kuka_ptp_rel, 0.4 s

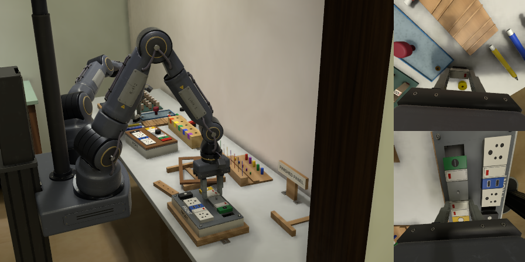R joints -23 36 -40 116 5 31 75, 398 -264 830, 0 0 -100, -100 0 0, 43. L joints 55 61 10 32 -22 73 -97, 433 704 792, 0 0 -100, -76 -65 0, 45. Torso joints 486. Base. Camera -179 -1501 1576, 37 86 -36, 92 -40 -2

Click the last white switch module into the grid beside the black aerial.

R: PTP_REL {A1 1.15, A2 1.06, A3 0.84, A4 -0.14, A5 0.54, A6 -1.07, A7 -0.52}
R: GRIP(33.1)
L: PTP_REL {A1 -0.08, A2 -0.02, A3 0.01, A4 -0.25, A5 0.03, A6 0.38, A7 -0.08}
L: GRIP(33.6)
